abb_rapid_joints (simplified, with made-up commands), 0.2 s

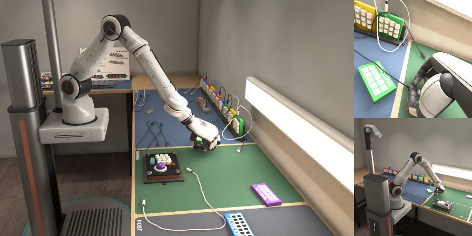R joints 27 35 110 -86 -23 94, 658 -181 -3, 6 23 -97, 98 -22 1, 1, tips 24 50 154, 26 82 156, 9 62 94, -14 58 83, -31 58 76. Torso joints 498. Base. Camera 354 -1505 659, 12 93 -35, 99 -12 1
MoveAbsJ [27.3,34.7,109.7,-86.0,-22.8,93.5], v10, fine, tool0;
g_MoveTo 1.4;
Set_thumb [24.4,49.6,154.0];
Set_index [25.5,82.4,156.4];
Set_middle [9.1,62.2,93.6];
Set_ring [-13.8,58.2,83.5];
Set_little [-30.6,58.4,75.6];
Set_torso [498.4];
Set_base [0.0,0.0,0.0];

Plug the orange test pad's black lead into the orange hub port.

MoveAbsJ [27.3,34.4,109.8,-86.9,-22.9,94.5], v20, fine, tool0;
g_MoveTo 0.0;
Set_thumb [25.4,54.6,152.0];
Set_index [26.5,76.4,153.4];
Set_middle [9.1,62.9,93.0];
Set_ring [-14.8,59.2,82.5];
Set_little [-29.9,58.3,75.4];
